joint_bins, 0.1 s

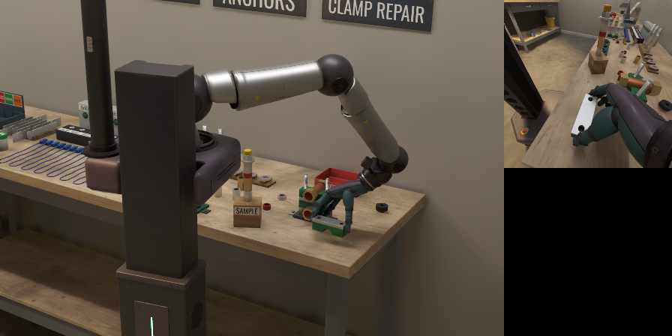R joints 55 85 16 57 1 82 -113, 369 -274 55, -49 12 -86, 24 97 1, 86, tips 14 -1 126, 21 100 125, 4 100 125, -12 94 121, -27 94 107. Torso joints 844. Base. Camera -1503 -717 969, 88 31 -37, 34 -94 0

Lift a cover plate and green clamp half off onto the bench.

128 130 128 126 128 127 128 190 128 128 128 128 128 128 128 128 128 128 128 128 128 128 128 128 128 128 128
